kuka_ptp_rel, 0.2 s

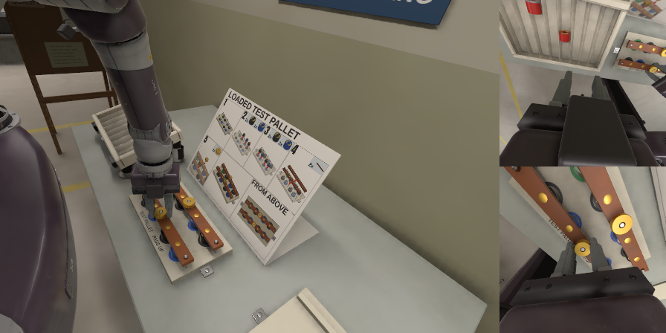R joints -53 44 36 78 0 22 168, 305 137 66, 0 0 -100, 90 -43 0, 29. L joints 44 6 37 94 0 42 -44, 321 442 265, 1 0 -100, 0 -100 0, 40. Torso joints 853. Base. Camera 183 -302 514, 54 62 -57, 80 -59 11

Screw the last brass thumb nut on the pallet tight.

R: PTP_REL {A1 0.20, A2 0.19, A3 -0.17, A4 -0.21, A5 0.70, A6 0.43, A7 -0.67}
R: GRIP(24.7)
